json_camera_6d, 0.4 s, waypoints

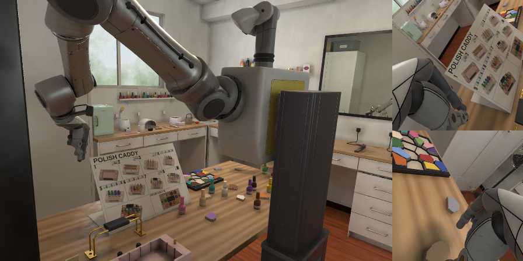R 279 194 1720, -7 98 19, -99 -9 6, 36, tips 13 15 134, 16 86 135, 7 47 80, -11 43 71. L -363 80 823, -4 98 22, 6 22 -97, 0, tips 17 -41 133, 20 -54 135, 7 -47 74, -11 -44 65. Base. Camera 579, 3 -98 -19
{"right": {"position": [0.279, 0.194, 1.720], "rotation": [-0.076, 0.184, -0.980, -0.994, -0.087, 0.060], "gripper": 0.036, "thumb": [0.013, 0.015, 0.134], "index": [0.016, 0.086, 0.135], "middle": [0.007, 0.047, 0.080], "ring": [-0.011, 0.043, 0.071]}, "left": {"position": [-0.363, 0.080, 0.823], "rotation": [0.997, 0.026, 0.068, 0.061, 0.220, -0.974], "gripper": 0.000, "thumb": [0.017, -0.041, 0.133], "index": [0.020, -0.054, 0.135], "middle": [0.007, -0.047, 0.074], "ring": [-0.011, -0.044, 0.065]}, "base": [0.000, 0.000, 0.000]}

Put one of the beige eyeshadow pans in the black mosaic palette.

{"right": {"position": [0.280, 0.247, 1.733], "rotation": [-0.120, 0.188, -0.975, -0.991, -0.084, 0.105], "gripper": 0.035, "thumb": [0.013, 0.015, 0.134], "index": [0.016, 0.086, 0.135], "middle": [0.007, 0.047, 0.080], "ring": [-0.011, 0.043, 0.071]}, "left": {"position": [-0.363, 0.081, 0.823], "rotation": [0.997, 0.024, 0.068, 0.061, 0.220, -0.974], "gripper": 0.000, "thumb": [0.018, -0.045, 0.133], "index": [0.019, -0.056, 0.135], "middle": [0.007, -0.047, 0.074], "ring": [-0.011, -0.044, 0.065]}, "base": [0.000, 0.000, 0.000]}
